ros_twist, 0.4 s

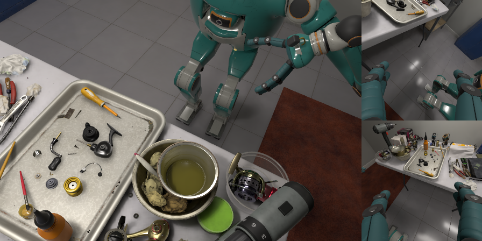R 412 -267 1010, 69 38 -62, 47 -88 -2, 126, tips 0 -75 146, 12 74 147, -12 74 147. L 398 193 862, 24 -72 -65, -76 -55 34, 126, tips 0 75 145, 12 -74 147, -12 -74 147. Camera 1026 223 1375, -55 -20 -81, -46 88 9

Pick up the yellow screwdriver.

right_twist: {linear: {x: 0.030, y: 0.006, z: -0.022}, angular: {x: 0.30, y: 0.26, z: -0.16}}
right_gripper: {position: 0.106}
right_thumb: {thumb_x: 0.000, thumb_y: 0.034, thumb_z: -0.001}
right_index: {index_x: 0.000, index_y: -0.034, index_z: -0.001}
right_middle: {middle_x: 0.000, middle_y: -0.034, middle_z: -0.001}
left_twist: {linear: {x: 0.000, y: 0.000, z: 0.000}, angular: {x: 0.00, y: 0.00, z: 0.00}}
left_gripper: {position: 0.126}
left_thumb: {thumb_x: 0.000, thumb_y: 0.000, thumb_z: 0.000}
left_index: {index_x: 0.000, index_y: 0.000, index_z: 0.000}
left_middle: {middle_x: 0.000, middle_y: 0.000, middle_z: 0.000}
